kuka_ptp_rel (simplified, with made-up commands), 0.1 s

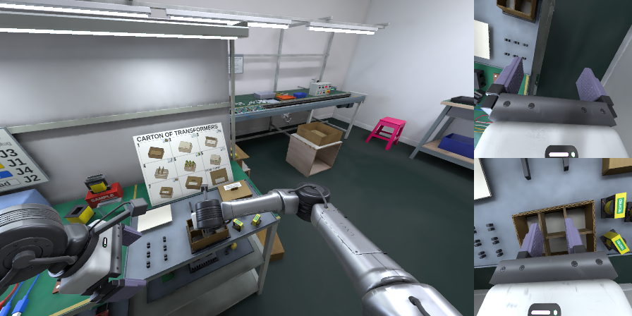R joints 71 45 -77 109 -136 88 81, 581 -232 76, 51 -18 -84, -33 -94 0, 40. L joints 90 24 -72 100 -79 85 -26, 486 -9 254, -4 -41 -91, -97 24 -6, 94. Torso joints 381. Base. Camera 225 -61 609, 61 -57 -55, -69 -73 0

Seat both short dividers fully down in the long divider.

R: PTP_REL {A1 -0.23, A2 -0.02, A3 -0.09, A4 -0.07, A5 -0.23, A6 -0.19, A7 0.08}
